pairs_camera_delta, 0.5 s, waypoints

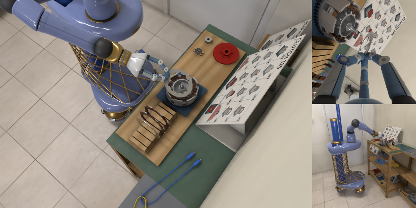R 35 -104 976, 91 40 14, 27 -29 -92, 0, tips 0 -7 146, 7 5 146, -6 5 146. Base. Camera 1838, -5 -41 -91

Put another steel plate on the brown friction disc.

position x=+21 y=-3 z=+45 rotation rx=-0.1 ry=-1.0 rz=-2.3 grip=+14 thumb thumb_x=+0 thumb_y=+21 thumb_z=-13 index index_x=-12 index_y=-18 index_z=-13 middle middle_x=+12 middle_y=-19 middle_z=-13 | base forward=+0 left=+0 turn_left=+0.0
